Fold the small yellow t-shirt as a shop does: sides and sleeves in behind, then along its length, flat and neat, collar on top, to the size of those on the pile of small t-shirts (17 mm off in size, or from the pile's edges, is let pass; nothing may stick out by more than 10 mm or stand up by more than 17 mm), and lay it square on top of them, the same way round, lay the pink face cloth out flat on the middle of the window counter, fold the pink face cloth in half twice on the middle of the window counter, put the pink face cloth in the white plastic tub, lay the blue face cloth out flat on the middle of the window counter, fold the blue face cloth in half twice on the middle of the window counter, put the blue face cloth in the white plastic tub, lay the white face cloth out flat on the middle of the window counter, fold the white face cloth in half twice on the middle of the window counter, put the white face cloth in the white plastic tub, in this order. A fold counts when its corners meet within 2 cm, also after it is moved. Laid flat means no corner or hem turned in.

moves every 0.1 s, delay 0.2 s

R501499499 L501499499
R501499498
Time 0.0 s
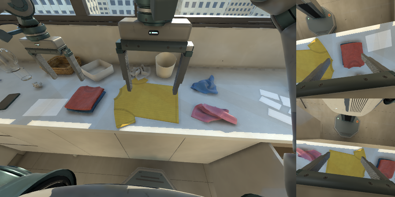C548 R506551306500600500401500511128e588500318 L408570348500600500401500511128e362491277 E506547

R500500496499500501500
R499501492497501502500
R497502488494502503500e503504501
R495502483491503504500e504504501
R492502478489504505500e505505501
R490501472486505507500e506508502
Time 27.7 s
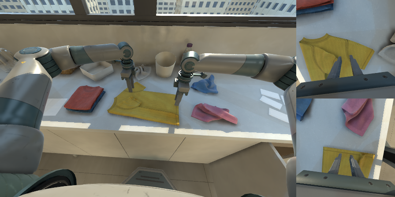C548 R549617351500600499482499402033e625542313 L474617381500600499518501598033e400545338 E506547

R503491514
hold
L500498499
hold
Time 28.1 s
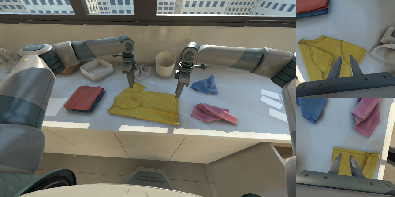C548 R550612359500600499482499402033e622540315 L475612386500600499519501598033e404543339 E506547

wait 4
R499499499
hold
hold
R501502504500500500497 L502502507
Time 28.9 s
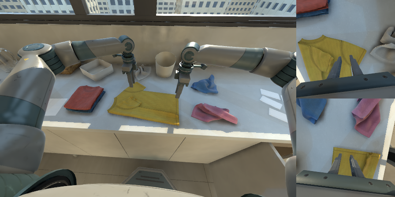C548 R550612360500600500482500402033e622540315 L476612386500600500518500598033e404542339 E506547

R503505509e494501504 L503505516
R504508515 L505508524
R505510518 L506510528500500500497e525505509
R505511519 L506511528
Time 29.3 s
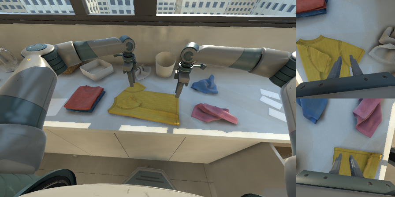C548 R550613362500600499482499402030e622540315 L476613390500600500518500598033e406543340 E506547

R505512518501500500496 L506512528
R504513515 L504512524
R503514512 L504514519
R502515508 L502514513
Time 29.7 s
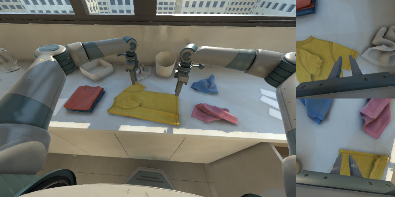C548 R552617368500600499482499402026e620541316 L478617399500600499518501598030e413545342 E506547

R501515505 L502515508
R501514502 L501514504
R501513500 L500513502
R500510500 L500510500
